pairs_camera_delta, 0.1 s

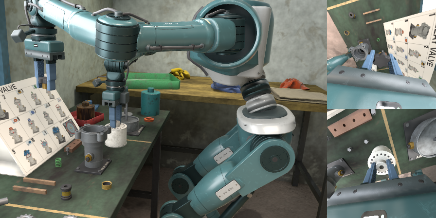R -169 48 1100, -5 96 27, 29 -24 92, 29. L -324 -67 859, -5 96 26, -82 -19 54, 37. Base. Camera 1057, 5 -96 -26

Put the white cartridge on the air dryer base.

R: position x=+2 y=-38 z=-10 rotation rx=+0.1 ry=+0.0 rz=+0.1 grip=-29 | L: position x=+0 y=-1 z=+0 grip=-5 | base forward=+0 left=+0 turn_left=+0.0
